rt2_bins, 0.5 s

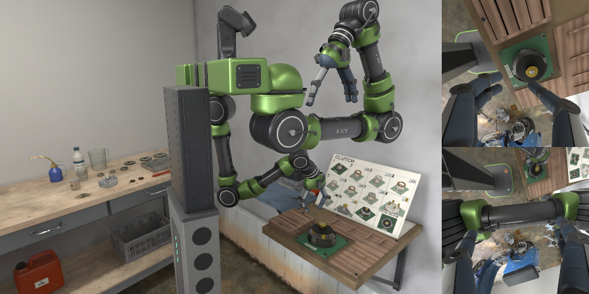R 261 -220 1487, 0 0 -100, 100 0 0, 126, tips 0 -75 146, 12 74 147, -12 74 147. L 402 -6 1013, 0 0 -100, 98 -21 0, 41, tips 0 30 146, 12 -29 146, -12 -29 147. Base. Camera -311 -839 1576, 34 90 -27, 93 -36 -4

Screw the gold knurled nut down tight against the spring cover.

1 128 128 128 128 128 128 0 128 128 128 128 128 128 128 128 128 128 128 128 128 128 128 171 128 128 128 128 128 128 128 128 128 128 128 128
